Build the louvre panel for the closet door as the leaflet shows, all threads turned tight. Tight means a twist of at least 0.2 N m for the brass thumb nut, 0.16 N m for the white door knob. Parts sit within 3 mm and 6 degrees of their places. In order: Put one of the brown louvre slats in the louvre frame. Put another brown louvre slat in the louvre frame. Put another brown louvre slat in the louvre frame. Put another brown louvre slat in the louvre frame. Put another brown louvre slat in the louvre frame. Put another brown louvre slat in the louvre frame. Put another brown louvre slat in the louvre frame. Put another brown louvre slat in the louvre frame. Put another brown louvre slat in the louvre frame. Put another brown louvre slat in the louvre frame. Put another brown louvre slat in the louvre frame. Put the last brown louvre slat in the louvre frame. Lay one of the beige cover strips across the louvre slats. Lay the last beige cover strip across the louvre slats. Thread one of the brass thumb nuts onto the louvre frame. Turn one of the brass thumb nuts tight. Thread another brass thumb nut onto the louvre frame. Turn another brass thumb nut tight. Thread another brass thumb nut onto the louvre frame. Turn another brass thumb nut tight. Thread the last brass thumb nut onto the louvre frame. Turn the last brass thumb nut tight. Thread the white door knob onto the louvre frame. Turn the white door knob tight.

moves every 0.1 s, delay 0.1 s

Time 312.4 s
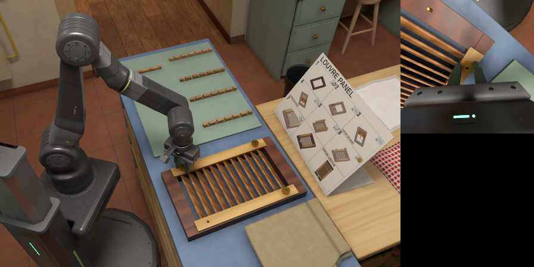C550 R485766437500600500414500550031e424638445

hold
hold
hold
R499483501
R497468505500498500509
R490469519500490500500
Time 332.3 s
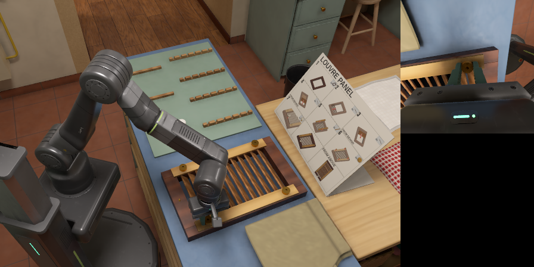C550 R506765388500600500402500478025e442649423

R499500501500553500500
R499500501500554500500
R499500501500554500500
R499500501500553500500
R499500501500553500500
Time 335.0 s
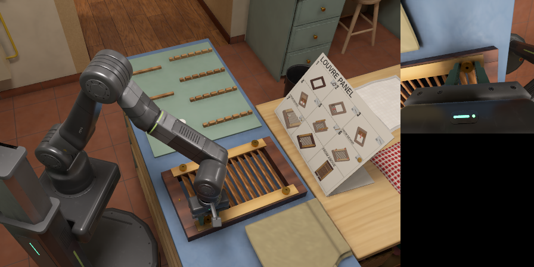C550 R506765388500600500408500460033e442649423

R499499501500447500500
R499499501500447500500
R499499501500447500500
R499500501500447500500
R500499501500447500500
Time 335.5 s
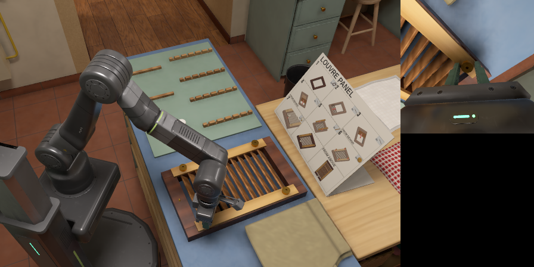C550 R506765388500600500483500401033e442648423

R500499501500447500500
R499500500500447500500
R499500500500447500500
R499499501500447500500
R499499501500447500500
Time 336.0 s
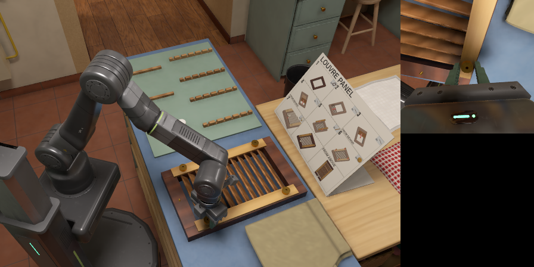C550 R506765388500600500574500433033e443649423

R499499501500447500500
R499500501500447500500
R499500501500447500500
R499499501500450500467
R499499501500466500500
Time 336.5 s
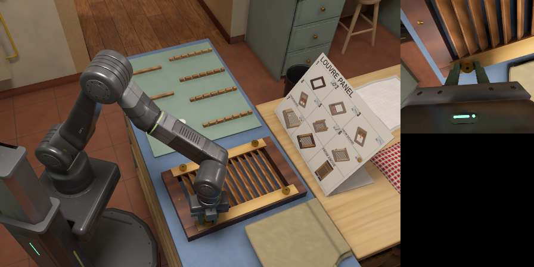C550 R506765388500600500599500516033e443649423

R499499501500484499500
R499500501500495499500
R499499500500499500500
hold
hold
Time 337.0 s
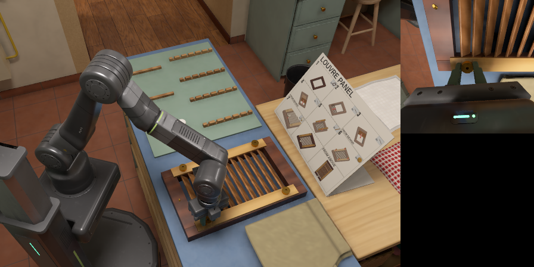C550 R506765388500600500588500547025e442649423

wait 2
R499500500500522500500
R499500500500544500500
R499500500500552500500
R499500500500553500500
R499500500500554500500
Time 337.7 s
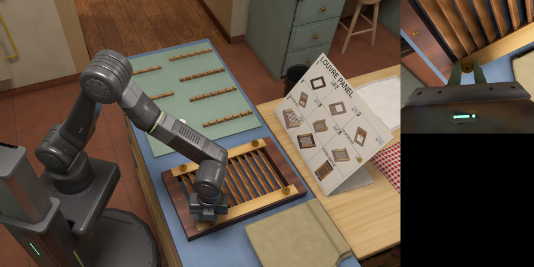C550 R506765388500600500599500488025e442648423

R499500500500554500500
R499500500500554500500
R499500500500554501500
R499500500500554501500
R498500500500553500500
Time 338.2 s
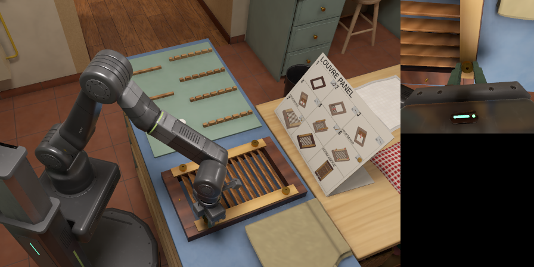C550 R506765388500600500552500414025e442649423

R498500501500553500500
R498500501500553500500
R498500501500553500500
R498500501500554500500
R498500501500554500500
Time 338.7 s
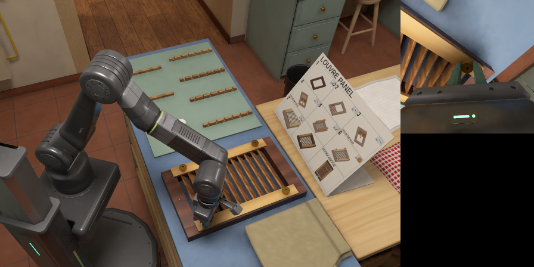C550 R506765388500600500456500410025e442648423

R499500501500553500500
R499499501500553500500
R499499501500553500500
R499499501500553500500
R499500501500553500500
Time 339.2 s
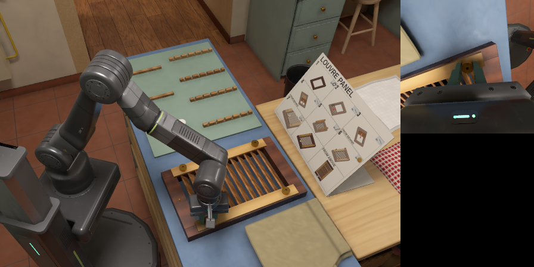C550 R506765388500600500400500498025e442649423

R499500501500553500500
R499500501500553500500
R499500501500553500500
R499499501500553500500
R500499501500553500500
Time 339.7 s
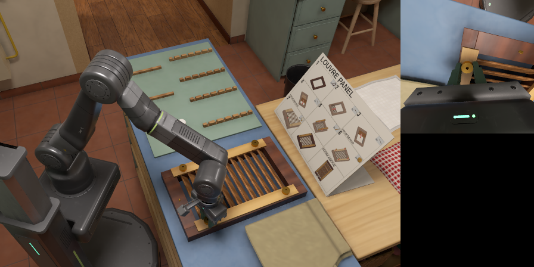C550 R506765388500600500436500577025e442649423

R500500501500550500510
R500499501500534500508
R500499501500516500500
R500499501500506500500
hold
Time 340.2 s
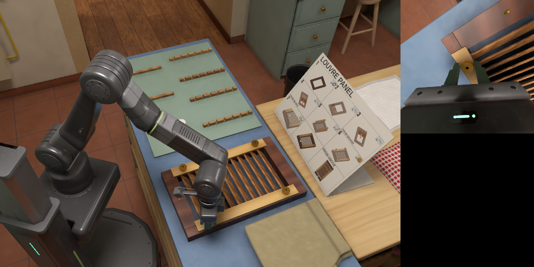C550 R506765388500600500502500600035e443649423

hold
hold
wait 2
R499500501500478500500
R499500501500456500500
R499500501500448500500
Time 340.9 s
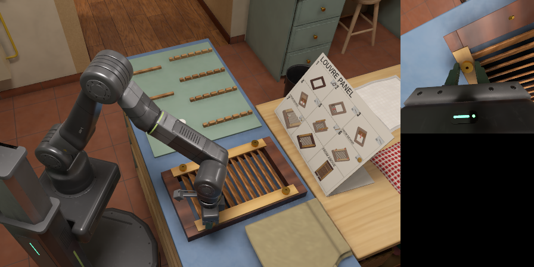C550 R506765388500600500482500598033e443649423

R499499501500448500500
R499499500500448500500
R499499500500448500500
R499499501500448500500
R499499501501448500500
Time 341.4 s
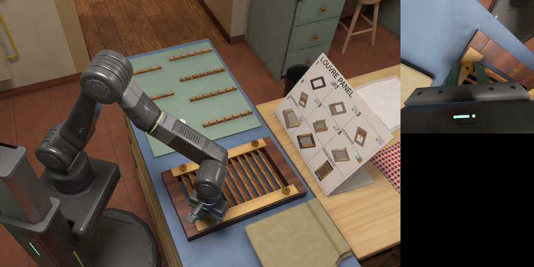C550 R506765388500600500408500540033e443649423

R500500501501448500500
R500500500500449500500
R499499501500449500500
R499499501500448500500
R499500501500448500500
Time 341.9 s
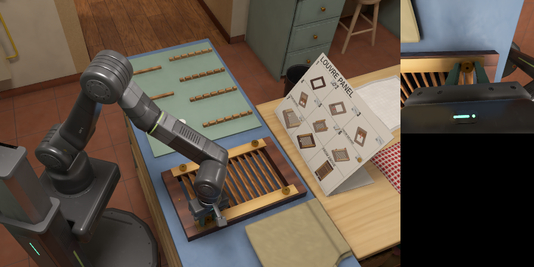C550 R506765388500600500415500447033e443649423

R499500501500448500500
R499499501500448500500
R499499501500448500500
R499499501500448500500
R500500501500448500500
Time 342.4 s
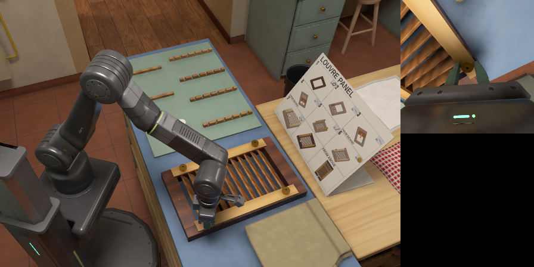C550 R506765388500600500487500401033e443649423

R500500501500448500500
R499499500500448500500
R499499500500448500500
R499499501500448500500
R499500501500448500500
